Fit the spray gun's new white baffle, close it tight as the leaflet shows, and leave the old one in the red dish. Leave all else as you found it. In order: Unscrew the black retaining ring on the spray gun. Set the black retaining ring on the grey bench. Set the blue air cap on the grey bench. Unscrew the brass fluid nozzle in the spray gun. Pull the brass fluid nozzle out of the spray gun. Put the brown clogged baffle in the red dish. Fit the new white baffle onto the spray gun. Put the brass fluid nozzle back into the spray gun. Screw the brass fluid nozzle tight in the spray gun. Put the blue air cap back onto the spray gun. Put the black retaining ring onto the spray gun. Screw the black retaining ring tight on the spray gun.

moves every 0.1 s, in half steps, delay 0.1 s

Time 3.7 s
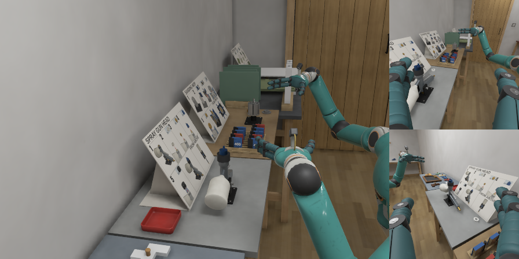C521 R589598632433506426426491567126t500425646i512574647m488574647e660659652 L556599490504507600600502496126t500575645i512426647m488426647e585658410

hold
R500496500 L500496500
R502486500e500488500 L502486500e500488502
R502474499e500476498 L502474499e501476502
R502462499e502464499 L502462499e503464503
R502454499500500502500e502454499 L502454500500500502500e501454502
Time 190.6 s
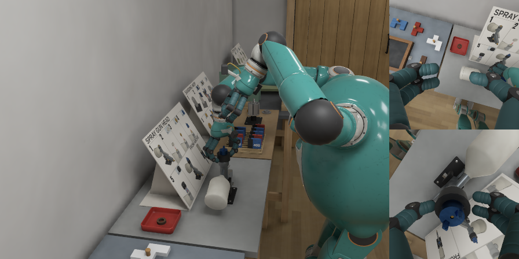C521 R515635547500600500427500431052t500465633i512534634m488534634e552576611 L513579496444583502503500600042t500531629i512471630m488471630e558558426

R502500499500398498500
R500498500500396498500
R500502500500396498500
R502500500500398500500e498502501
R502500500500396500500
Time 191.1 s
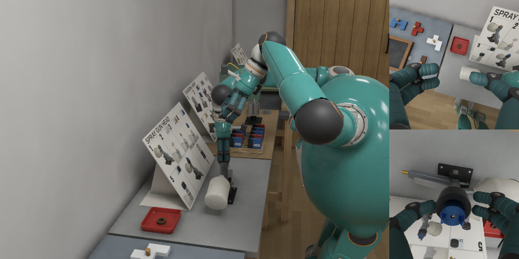C521 R516635547500600500514500401052t500465633i512535634m488534634e552577611 L513579496444583502503500600042t500531629i512471630m488471630e558558426

R502498500502402500500
R500498500502440500500
R500500500500478500500
hold
hold
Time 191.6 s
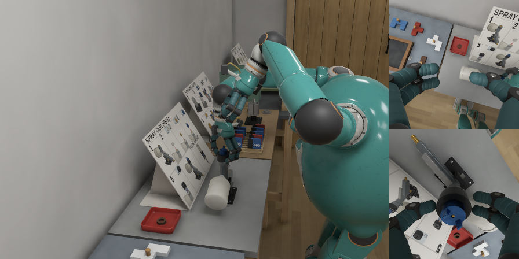C521 R516635547500600500557500418052t500465633i512535634m488534634e552578612 L513579496444583502503500600042t500531629i512471630m488471630e558558426

Rt500503497i500495496m500496497
R500502498500502500500t500505496i500490496m500495497
R500502498500500500500i500495498
R500502500500498500500t500499500i500496499m500496499
Rt500497502i500497500m500495500
R500498498500506500500t500502501i500496499m500497499
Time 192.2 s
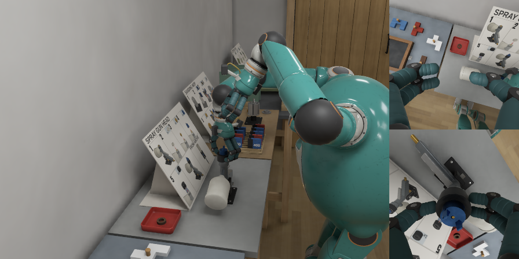C521 R516635547500600500558500418044t500466631i512527631m488528631e552578612 L513579496444583502503500600042t500531629i512471630m488471630e558558426

R500498498500540500500t500512496i500490496m500491496
R498500500500574500500t500521491i500485493m500486493e500492498
R498500500500590500500t500521491i500484493m500486494
R498500500500592502500t500521489i500481492m500483493
R498500500500594502500i500482493m500484494e502490499
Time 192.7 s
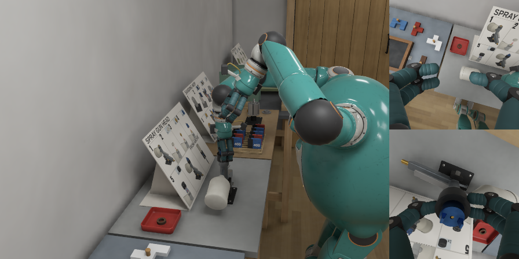C521 R516635546500600500499500400039t500469631i512525630m488525629e552577611 L513579496444583502503500600042t500531629i512471630m488471630e558558426

R498500501500594500500t500519490
R498500501500594500500t500518491i500483494m500485495
R498500501500590500500t500516492i500484494m500486495
R498500501500576500500t500515493i500486495m500488496e500490498
R498500501502562500500t500514493i500487495m500489496
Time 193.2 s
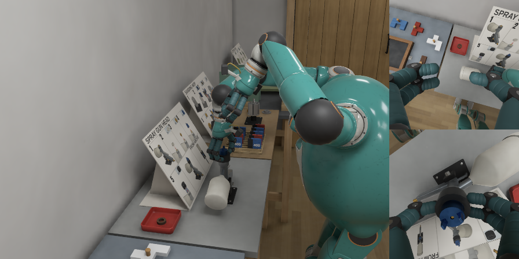C521 R515635546500600499427499432038t500469631i512525631m488525630e552575611 L513579496444583502503500600042t500531629i512471630m488471630e558558426

R500500502502556500500t500516492i500486494m500488495
R500500502500552500500t500521490i500482492m500484493
R500500502500542498500t500521489
R500500502500532498500i500481491m500483493
R500500502500528500500
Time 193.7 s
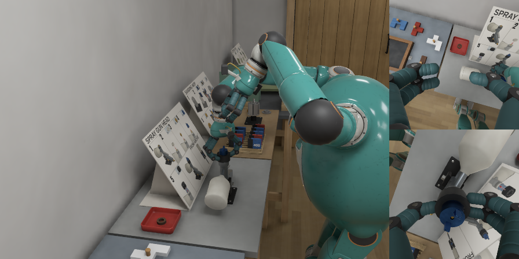C521 R515635547500600500405500469038t500469630i512525631m488525630e552575611 L513579496444583502503500600042t500531629i512471630m488471630e558558426

R500500502500526500500
R500500502500526498500t500520490i500483492m500484493
R500500502500526498500t500517493i500485494m500487495e501492496
R500500502500528498500t500514494i500487495m500489496
R500500502500528500500t500520490i500482492m500484493
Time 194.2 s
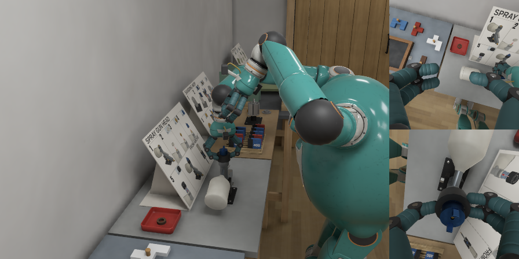C521 R515635547500600500400500494038t500469630i512525631m488525630e553573611 L513579496444583502503500600042t500531629i512471630m488471630e558558426

R500500502500526500500t500521489i500481491
R500500502500526498500m500483492
R500500502500520498500t500520491i500483492m500484493
R500500502500514500500t500516493i500485494m500487495
R500500502500512500500t500520490i500482491m500484493
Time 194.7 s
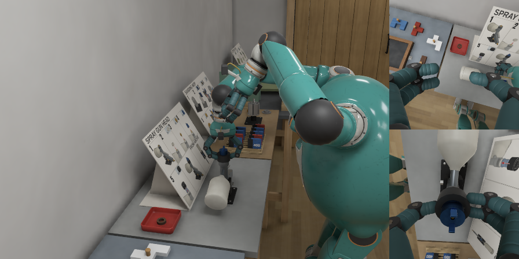C521 R515635547499600500401499512038t500469630i512525631m488525630e553573611 L513579496444583502503500600042t500531629i512471630m488471630e558558426

R500500502500510498500t500521490i500481491m500483493
R500500502500510498500
R500500502500510498500t500518492i500484493m500486494
R500500502500510498500t500519491i500483492m500485493
R500500502500512500500
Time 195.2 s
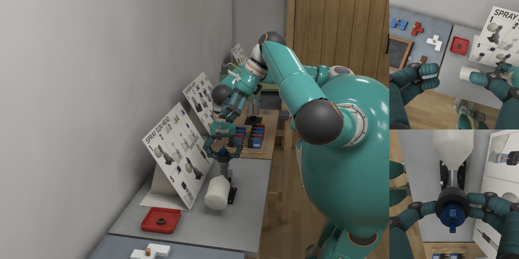C521 R515635547500600500402500520038t500469630i512525631m488525630e553573611 L513579496444583502503500600042t500531629i512471630m488471630e558558426

R500500502498512500500t500521490i500481491m500483493
R500500502499510498500t500519491i500483492m500484493
R500500500500498500500t500517492i500484492m500486494
hold
hold
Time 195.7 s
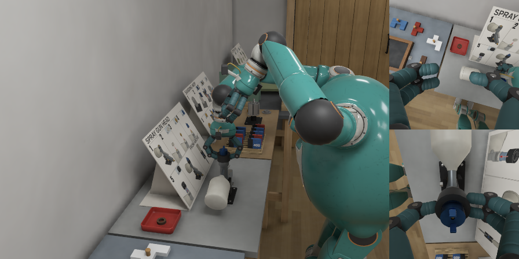C521 R515635547499600500402499522038t500469630i512525631m488525630e553573611 L513579496444583502503500600042t500531629i512471630m488471630e558558426

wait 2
Rt500511496i500490496m500491497
R500500500500500500500t500502500i500498500m500498500
Rt500499500i500501500m500501500
R500498500500502498500t500498500i500503500m500503500
R500486500t500497500i500504500m500504500
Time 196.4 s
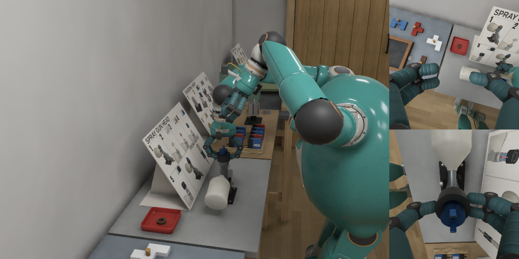C521 R515635547499600500402499522042t500467631i512526631m488527631e553573611 L513579496444583502503500600042t500531629i512471630m488471630e558558426

R500472500t500495502i500508502m500507502
R500454500t500490509i500515513m500514513
R500444500500500502500t500489514i500510513m500510513
R500438506500502506500t500494510i500505508
R502436515499504512500t500499505i500503504m500503504
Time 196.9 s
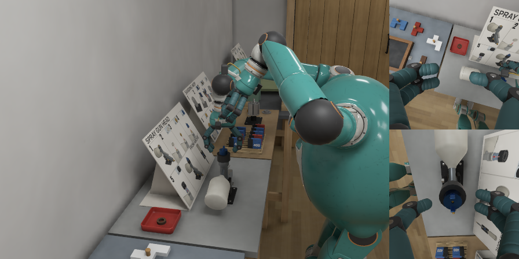C521 R515623547497600500403497523068t500455643i512540644m488540643e554567612 L513579496444583502503500600042t500531629i512471630m488471630e558558426

R509440539496508526500t500500501e523450563
R513448565493512537500t500502499i500502501
R518464587491514543500t500501499
R519478597488514547500
R520490602487514546500
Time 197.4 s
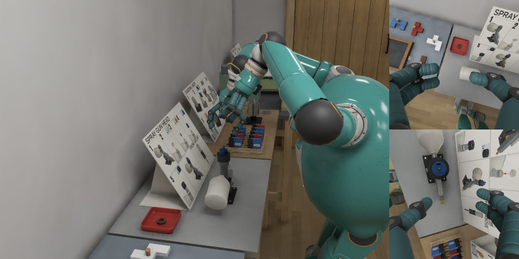C521 R518611565463593496412467535069t500456644i512543645m488543645e565557637 L513579496444583502504500600042t500531629i512471630m488471630e558558426

R521496600487514544500
R520498594487512542500e577512604
R519500583489510536500e577516589
R515496564492506525500e564516565
R510496544495502513500e547510543
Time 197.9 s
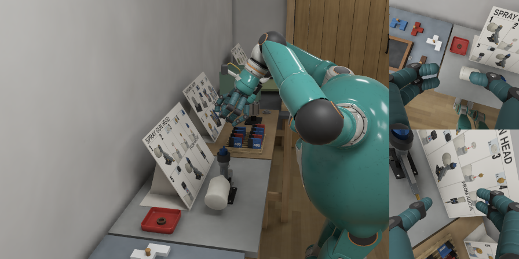C521 R522609589433573493433443548069t500456644i512543645m488543645e584560663 L513579496444583502503500600042t500531629i512471630m488471630e558558426

R502498523
hold
hold
R500500498500502500500
hold
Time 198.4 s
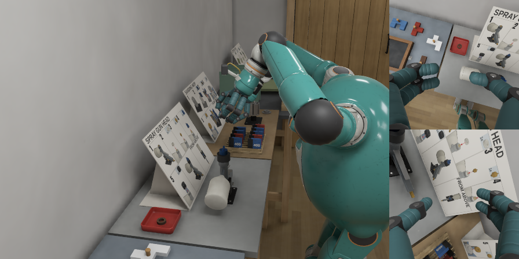C521 R523609592431572492434442549069t500456644i512543645m488543645e588561666 L513579496444583502503500600042t500531629i512471630m488471630e558558426

hold
hold
hold
hold
hold
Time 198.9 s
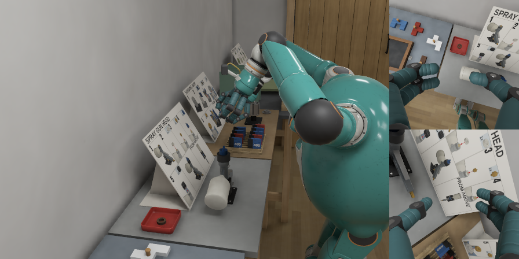C521 R523609592431572492435442549069t500456644i512543645m488543645e587561666 L513579496444583502503500600042t500531629i512471630m488471630e558558426

hold
hold
hold
hold
hold
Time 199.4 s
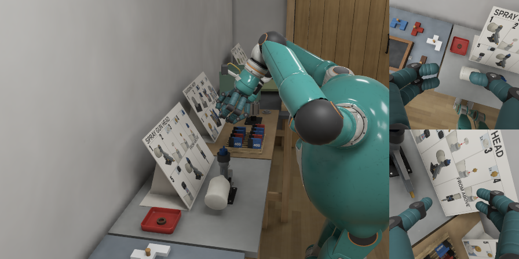C521 R523609592431572492435442549069t500456644i512543645m488543645e587561666 L513579496444583502503500600042t500531629i512471630m488471630e558558426

done
